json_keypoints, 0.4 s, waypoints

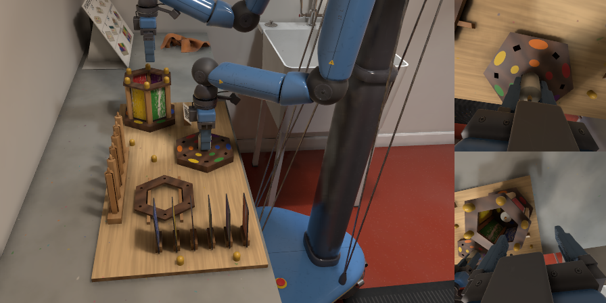R 522 -254 215, 0 0 -100, 0 -100 0, 94. L 365 51 57, 0 0 -100, 1 -100 0, 37. Base. Camera 457 1041 726, -13 -81 -58, -99 13 4
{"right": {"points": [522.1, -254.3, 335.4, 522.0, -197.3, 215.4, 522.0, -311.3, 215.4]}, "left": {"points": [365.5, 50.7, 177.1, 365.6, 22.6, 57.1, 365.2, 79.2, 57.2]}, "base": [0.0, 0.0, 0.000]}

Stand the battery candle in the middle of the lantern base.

{"right": {"points": [521.6, -253.6, 334.9, 521.6, -196.6, 214.9, 521.5, -310.6, 214.9]}, "left": {"points": [365.2, 50.8, 177.9, 365.1, 14.0, 57.9, 365.1, 87.6, 57.9]}, "base": [0.2, 0.9, -0.001]}
